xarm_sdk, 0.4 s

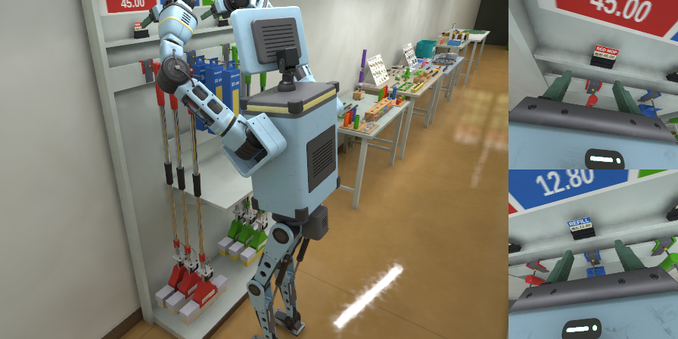R 532 -169 805, 90 3 -43, 3 -100 0, 76. L 533 165 801, 90 -3 -44, -4 -100 0, 76. Base. Camera -675 1193 961, 51 -73 -46, -82 -58 0
right.set_servo_cartesian([532.3, -169.1, 804.9, -179.5, -64.4, 1.3])
right.set_gripper_position(589)
left.set_servo_cartesian([533.4, 165.2, 800.5, 180.0, -63.6, -2.0])
left.set_gripper_position(590)
base.move(0.0, 0.0, 0.0)

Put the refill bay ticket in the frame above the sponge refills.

right.set_servo_cartesian([487.0, -190.5, 804.0, -179.1, -60.5, 2.4])
left.set_servo_cartesian([487.3, 183.9, 801.2, 179.7, -60.1, -3.2])
base.move(-0.1, -0.1, 0.0)
